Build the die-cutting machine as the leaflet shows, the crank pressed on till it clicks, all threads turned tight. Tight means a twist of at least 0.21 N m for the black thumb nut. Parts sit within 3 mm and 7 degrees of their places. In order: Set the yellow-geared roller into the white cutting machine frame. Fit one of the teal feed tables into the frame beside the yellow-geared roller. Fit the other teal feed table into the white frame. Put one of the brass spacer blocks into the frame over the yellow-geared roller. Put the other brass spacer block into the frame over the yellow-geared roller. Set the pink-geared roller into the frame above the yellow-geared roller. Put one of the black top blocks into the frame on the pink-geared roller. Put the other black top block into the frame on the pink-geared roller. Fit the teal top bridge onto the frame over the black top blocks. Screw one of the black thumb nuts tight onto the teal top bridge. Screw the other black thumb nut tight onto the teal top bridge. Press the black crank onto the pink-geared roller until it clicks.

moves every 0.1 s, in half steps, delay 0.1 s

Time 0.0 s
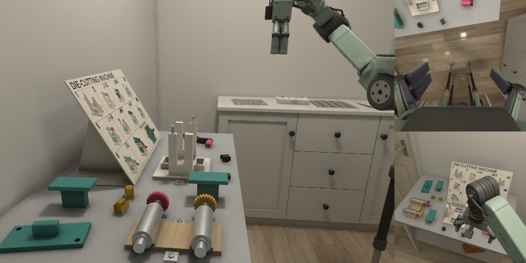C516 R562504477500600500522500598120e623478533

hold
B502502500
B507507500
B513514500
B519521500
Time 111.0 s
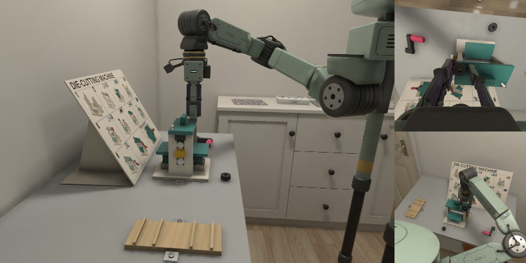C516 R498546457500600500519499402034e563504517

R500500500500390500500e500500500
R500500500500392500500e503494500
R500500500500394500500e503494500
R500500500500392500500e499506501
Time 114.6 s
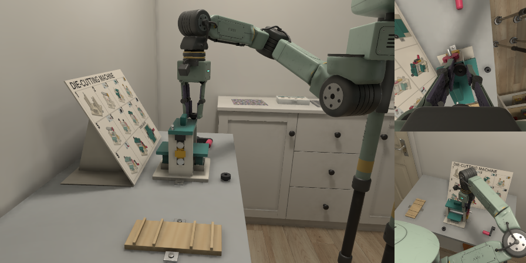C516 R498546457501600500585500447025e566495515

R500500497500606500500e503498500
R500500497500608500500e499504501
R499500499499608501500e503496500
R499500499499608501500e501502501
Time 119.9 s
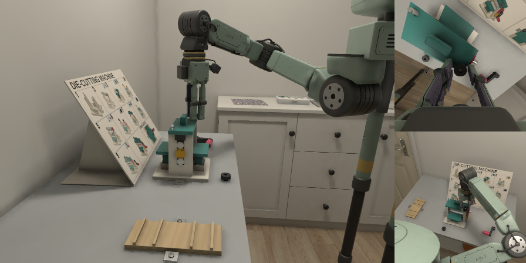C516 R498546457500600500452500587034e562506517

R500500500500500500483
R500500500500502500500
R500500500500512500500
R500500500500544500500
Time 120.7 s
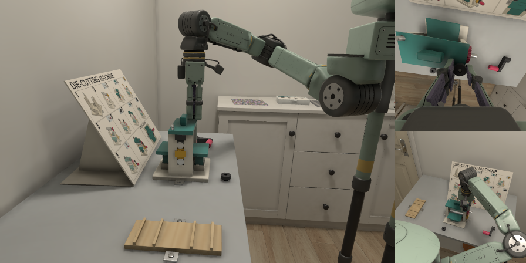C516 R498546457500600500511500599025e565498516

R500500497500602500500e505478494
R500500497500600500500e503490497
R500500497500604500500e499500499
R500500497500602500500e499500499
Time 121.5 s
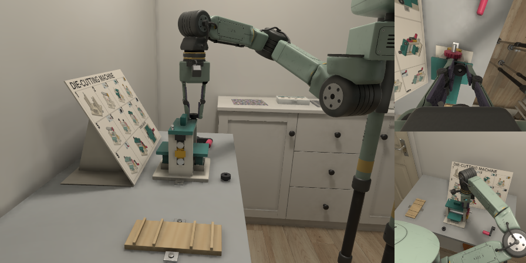C516 R498546457501600500598499481025e566495516

R499500499500604500490e504492498
R499500499500604500500e501498499
R499500499500602500500e501496499
R499500499500604500500e499504501
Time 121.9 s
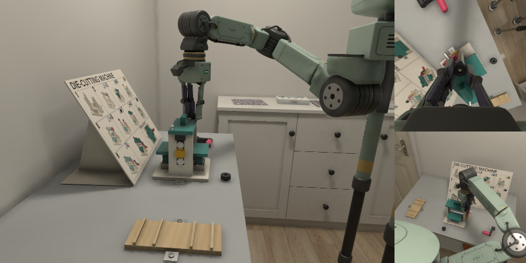C516 R498546457500600500557500418025e566494515

R499500499500604500500e503500503
R500500500500602500500e500504503
R500500500500602500500e501500501
R500500500500602500500e501502501
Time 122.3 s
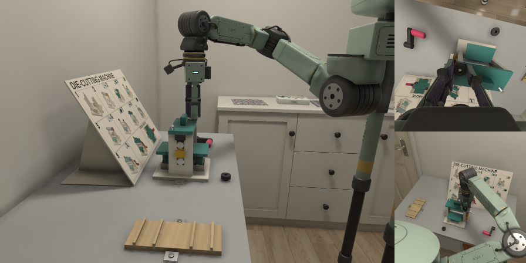C516 R498546457500600500481500402025e566495515

R500500500500602500500e504498501
R500500500500604500500e500504503
R500500500500602500500e501500501
R500500500500602500500e500502500
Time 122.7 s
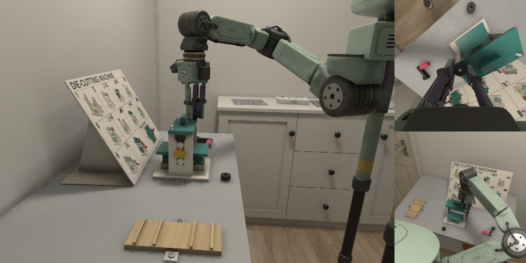C516 R498546457500600500418500443025e566495516

R501500499500602500500e501498499
R501500499500604500500e499504501
R501500499500600500500
R501500499500602500500e511470491
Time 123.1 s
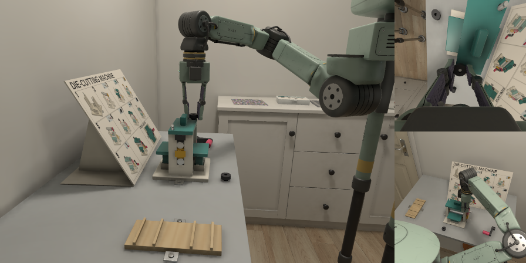C516 R498546457500600500400500508025e567494515

R501500499500594500500
R501500499500560500500
hold
hold
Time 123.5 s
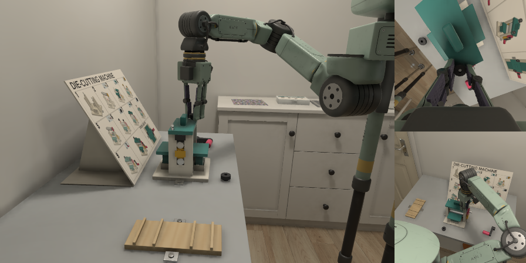C516 R498546457500600500420500559025e569489514

hold
R500500497500498500510
R500500497500488500509
R500500497500452500500
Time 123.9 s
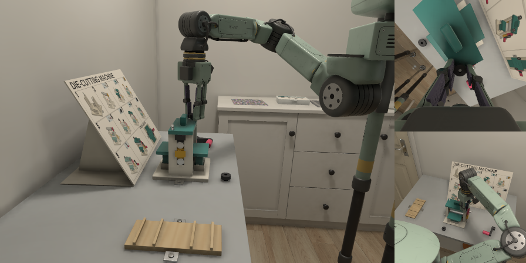C516 R498546457500600500418500557031e568489514

R500500500500416500500
R500500500500398500500
R499500501500392500500e482550514
R501500501500392500500
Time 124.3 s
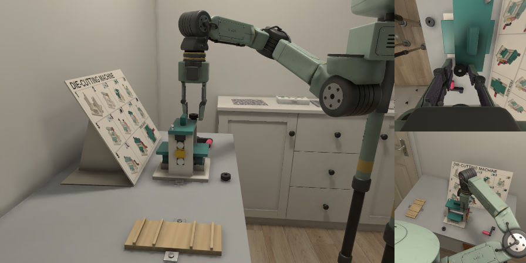C516 R498546457500600500401500489034e565498516

R500500500500390500500
R500500500501392501500
R500502500500392500500e496510502
R500502500500394500500e499498499
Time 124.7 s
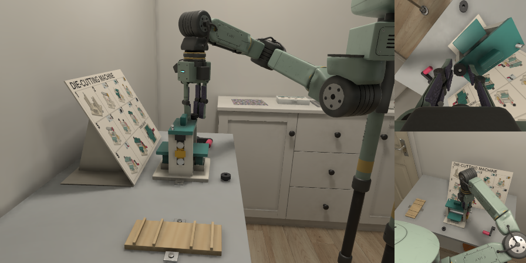C516 R498547457500600499441499419034e563504517

R500498500500392500500e501492499
R500500500500392500500
R500500500500394500500e500500500
R500500500500394500500e500500500
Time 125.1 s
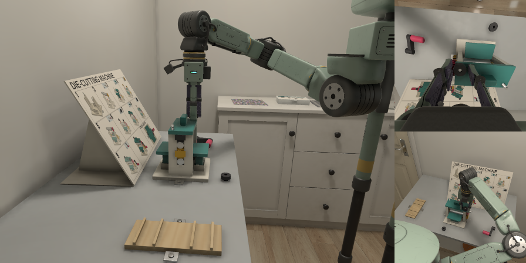C516 R498547457500600499519499402034e563504517

R500498500500392500500e504488498
R500500500500390500500
R500500500500394500500e501500501
R500502500500392500500e500500500
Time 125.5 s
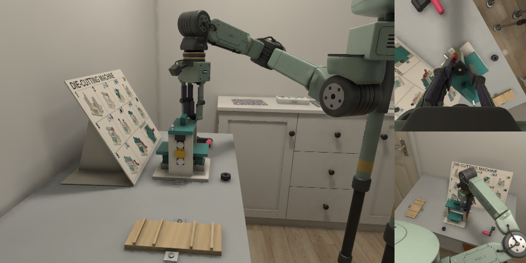C516 R498546457501600500585499448034e562504517

R500500500500394500500e503494500
R500500500500390500500e501494499
R500500500500392500500e499506501
R500500500500390500500e500500500
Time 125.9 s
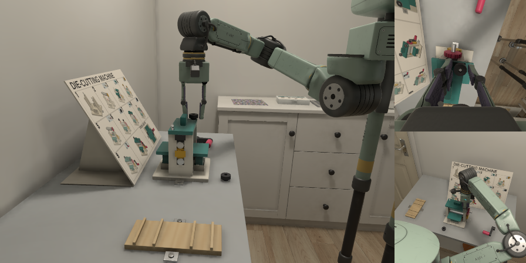C516 R498546457500600500596499526034e562504517

R500500500500392500500e500500500
R500500500500392500500e503494500
R500500500500392500500
R500500500500390500500e500500500
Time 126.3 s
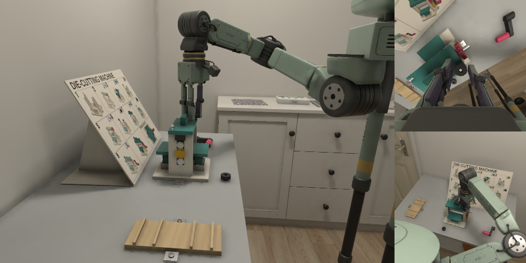C516 R498546457500600500546500589034e562504517

R500500500500394500500e500500500
R500500500500392500500
R500500500500400500500
R500500500500438500500
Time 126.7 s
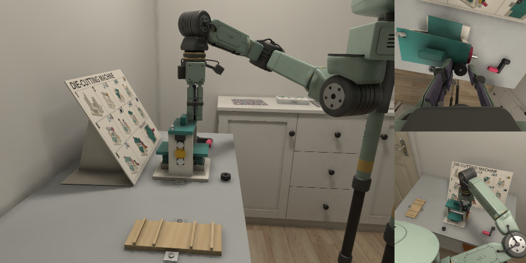C516 R498546457500600500469500595034e561508518

R500500500500478500500
hold
hold
R500500500500504500483e507482498
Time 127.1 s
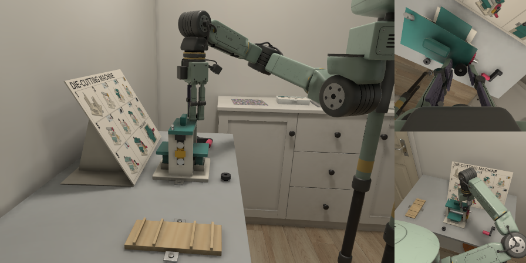C516 R498546457500600500460500591034e560509518

R500500500500512500500e514464496
R500500500500546500500e517454493
R500500500500582500500
R501500499500600500500e512470495
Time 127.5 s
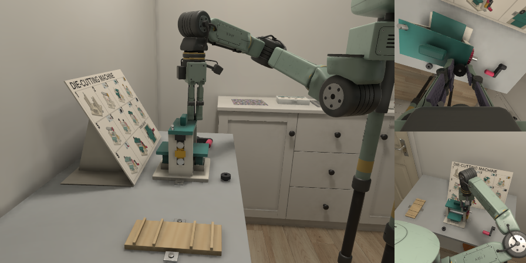C516 R498546457500600501492499600026e564500517

R501500499500604500500
R501500499500608500500
R500500497500606500500e508478494
R500500497500606500500e496506502
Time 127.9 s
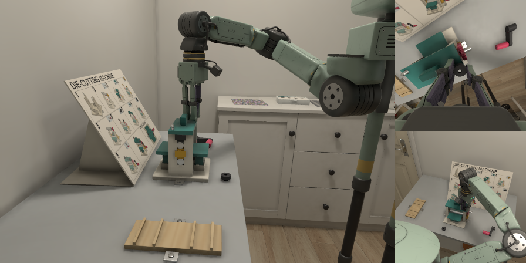C516 R498547457500600501566499575025e566494515

R500500497500606500500e497502500
R500500497500604500500e497504500
R500498497500604500500e500500500
R498498496499606501500e500498500
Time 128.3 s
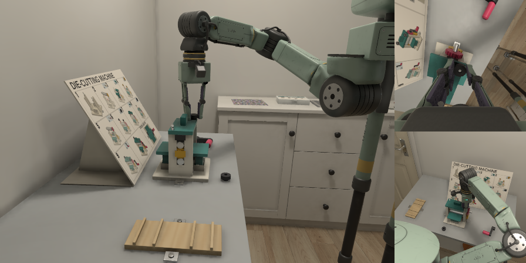C516 R498547457501600501600499504025e566495515

R498498496499606501500e501496499
R497498497499606501500e497510503
R497498497499606501500e500502500
R497498497499608501500e499504501
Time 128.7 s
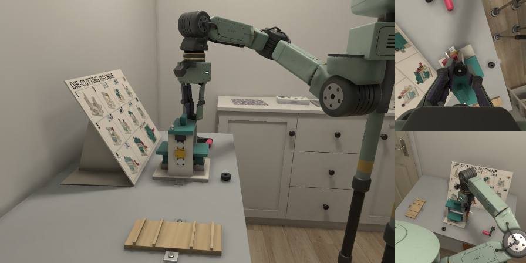C516 R498547457501600500573500431025e566495516

R497498497500606500500e499498499
R499498499500606500500e499504501
R499498499499608501500e503498500
R499498499499608501500e501502501
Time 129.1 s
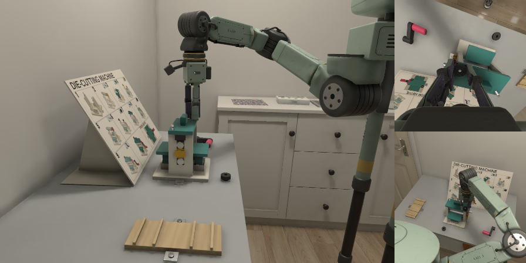C516 R498547457501600500500500400025e566495516

R497498500500600500500e503496500
R497498500500570500500
R500498500501542501500
R500498500501528501500e497508503
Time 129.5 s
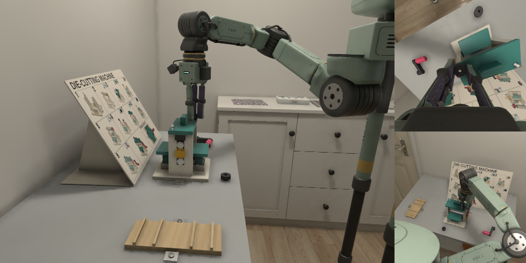C516 R498547457500600500445500416025e567493515

R500498500500526500500e490526508
R500498500499526501500
R500498500500526500500
R501498499500520500500
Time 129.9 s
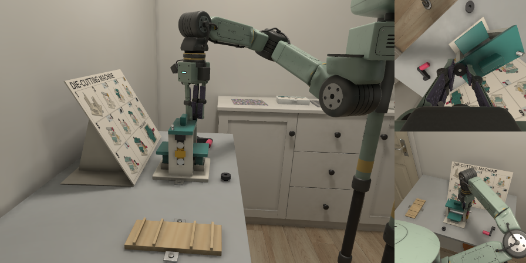C516 R498547457500600500432500427025e566496516

R501498499500514500500
R501498499499510499500
R501498499499510499500
R501498499500508500500
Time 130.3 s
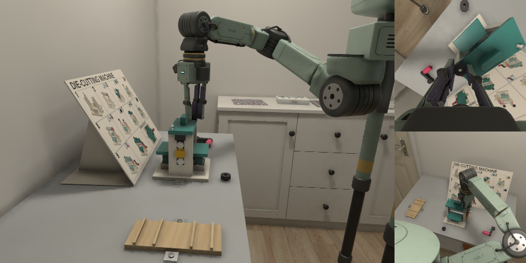C516 R498547457500600500426500433025e566495515

R501498499500510500490
R501498499500516500500
R503498497499524499500e503498500
R503498497499528499500e496512504
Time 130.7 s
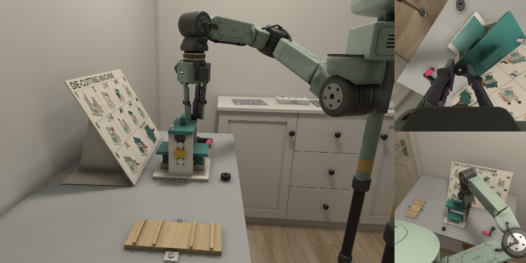C516 R498547457500600500418500442025e567494515

R501498496499526499500e492520506
R501498496499520501500
R500500500500500500500
hold
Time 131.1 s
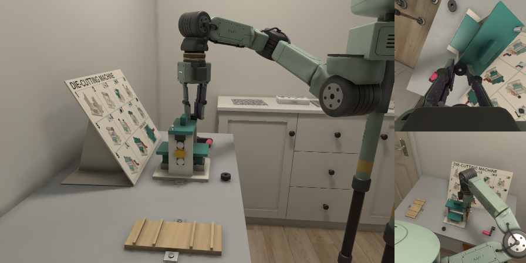C516 R498547457500600500413500451025e566496516

hold
R501500499500496500500
hold
R501500499500498500500
R501500499500510500500
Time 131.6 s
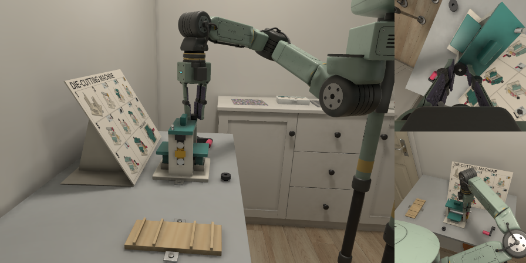C516 R498547457500600500413500450025e566496516

R501500499500526500500
R500500500500538500500
R500500500500542500500e497508503
R501500499499532499500
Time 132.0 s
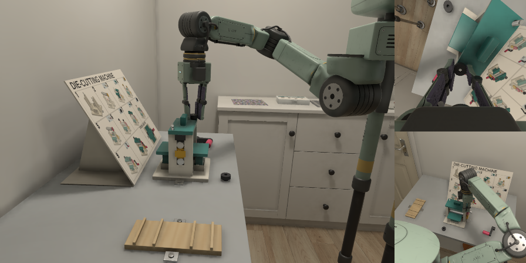C516 R498547458500600501406500467025e566495516

Re497510503
R499500499500508500500
hold
R500500500500504500510
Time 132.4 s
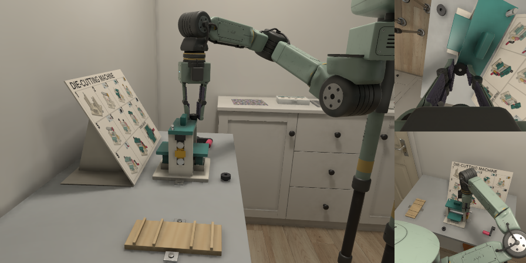C516 R498547457500600501403500476025e566496516

R500500500499504501509
hold
hold
R500498500
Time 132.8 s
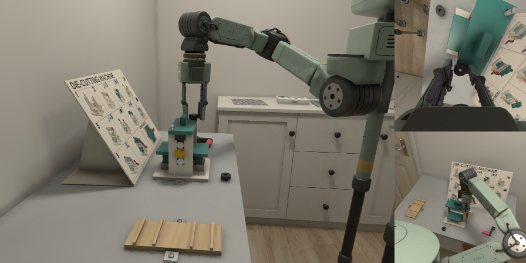C516 R498547457499600500403499477035e566497516

R500484500
R500462500500500500508
R504444496
R508438488
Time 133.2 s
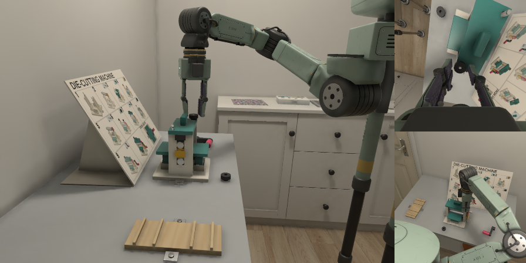C516 R498541457499600500403499478038e567493515

R523466472501494499500
R538506451501488499500
R549540436499486499500e489512501
R553556432499486499500e485518502
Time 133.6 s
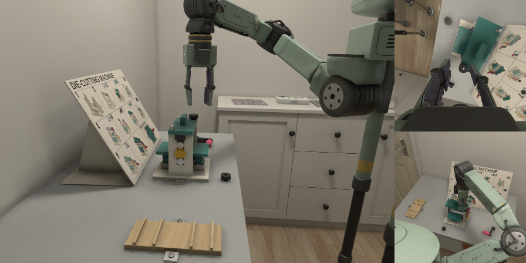C516 R504537449500600501404500472043e566491513

R553564432499486499500e479518500
R553568432500484500500e467528497
R548576441499486499500e455554500
R538586451499490499500e456558498
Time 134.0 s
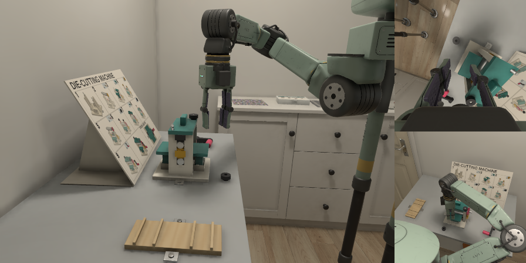C516 R516552434500600501408500461043e558498513

R525586466499494499500e469542496
R516578479e479530497
R508558491e487522499
R501536499e494516500
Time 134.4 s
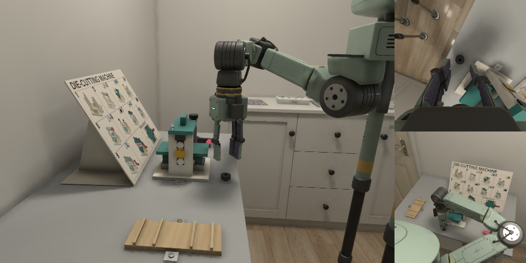C516 R521570428501600500409501458043e553505512

R499522501e500512506
R499512501e500508503
R500504500
hold
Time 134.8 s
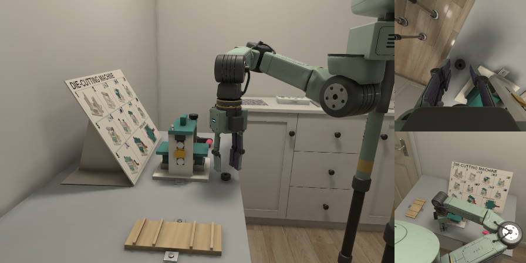C516 R521574428500600500409500458043e552507512

R500500500
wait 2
R500512500
R500524503
R500526503
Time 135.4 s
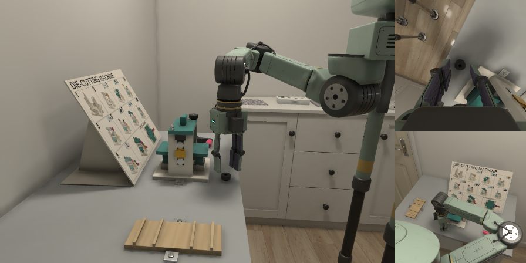C516 R521576428501600500409500458043e552508513

R500522500500500500475
R500516500
R500512500
hold
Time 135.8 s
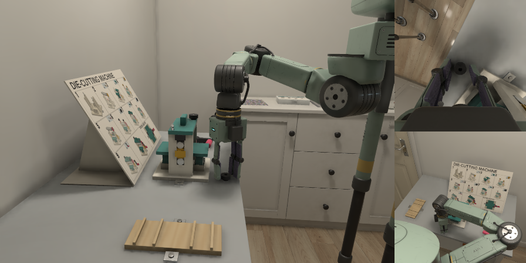C516 R521581428501600500409500458029e552510513

hold
hold
hold
hold
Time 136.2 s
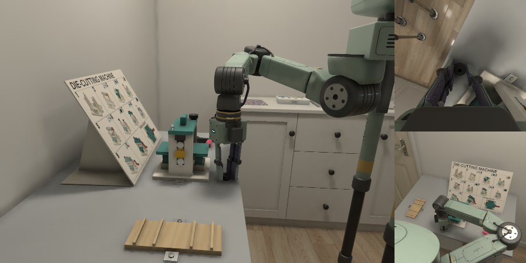C516 R521581428501600500409500458026e552510513

R500478500
R500456500500496500500
R497446500500484500500
R496442499500468500500
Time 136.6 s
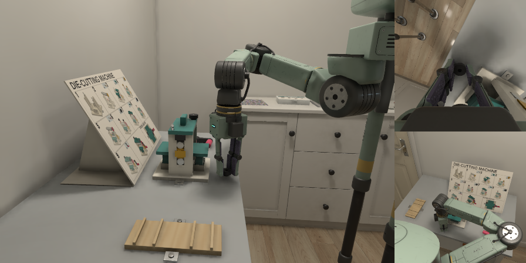C516 R521575428500600500411500455025e553507513

R494444497500452500500
R493448499500440500500e493506496
R491452498500434500500
R489450498500432500500
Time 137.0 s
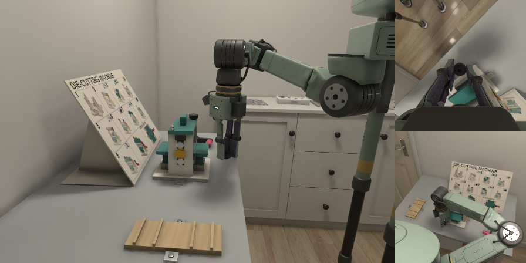C516 R519562428500600500434500424025e552507512

R482450500500434500500
R473450500500434500500
R460448499500434500500e486476482
R452448500501434501500e485472478
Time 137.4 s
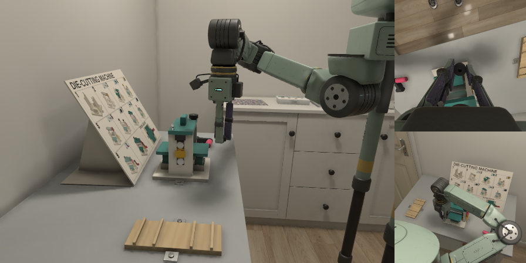C516 R515551427501600499480499402025e549505509

R445450502501434501500e483474477
R436452502500434500500e483470474
R428450502500434500500
R426452501500434503500
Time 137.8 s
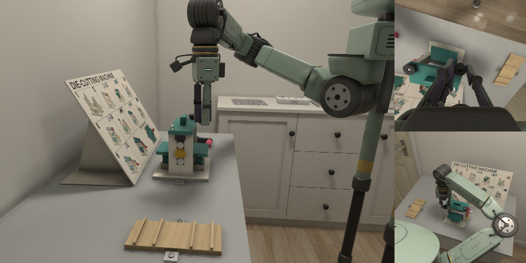C516 R501540428501600500530500405025e543500503

R436464502500434503500e480482471
R449482503499438501500e488482478
R460510502500462503500
R467536500501486501500
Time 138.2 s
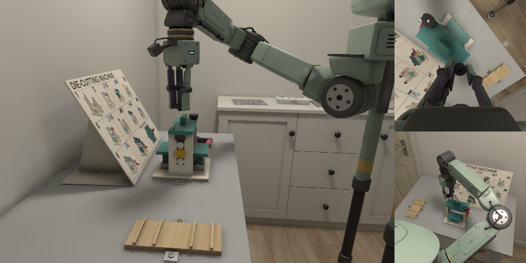C516 R488533428501600500569499428025e539499498

R482538500
R494528500
R501516501
R500510500
